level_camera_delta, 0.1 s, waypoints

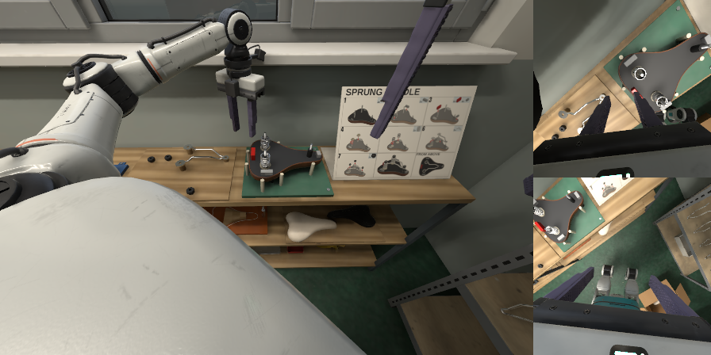R 194 116 152, 0 100 0, 75 0 -67, 128. L -73 316 517, -1 100 0, 86 1 -51, 54. Base. Camera 469, 0 73 69, 100 0 0

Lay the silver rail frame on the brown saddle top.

R500500500 L398545508500566501505 B500500500
